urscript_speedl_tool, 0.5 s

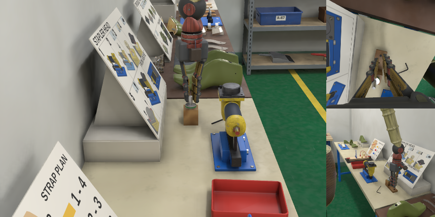R 73 495 1279, -2 100 0, 97 2 24, 13. Base. Camera 1355, -1 39 92, 100 3 0

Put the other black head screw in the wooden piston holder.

speedl(in_tool([-0.051, 0.001, -0.192, 0.00, 0.01, -1.00]), a=5)
rq_move(230)
set_base([0.000, 0.000, 0.000])
